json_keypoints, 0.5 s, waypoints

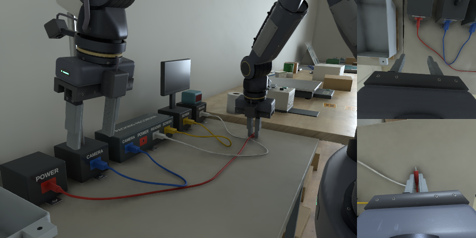R 401 -257 21, -1 -20 -98, -100 2 0, 11. L 499 321 168, 20 0 -98, -1 -100 0, 60. Base. Camera 163 616 322, 49 -82 -29, -85 -52 2
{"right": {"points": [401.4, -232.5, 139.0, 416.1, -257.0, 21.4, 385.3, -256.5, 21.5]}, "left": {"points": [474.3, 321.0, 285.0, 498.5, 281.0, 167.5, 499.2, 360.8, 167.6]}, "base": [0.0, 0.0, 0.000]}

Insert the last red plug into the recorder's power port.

{"right": {"points": [390.0, -170.4, 220.3, 409.2, -188.0, 102.7, 391.1, -196.5, 102.7]}, "left": {"points": [473.9, 321.2, 285.1, 498.2, 281.2, 167.6, 498.9, 361.0, 167.7]}}
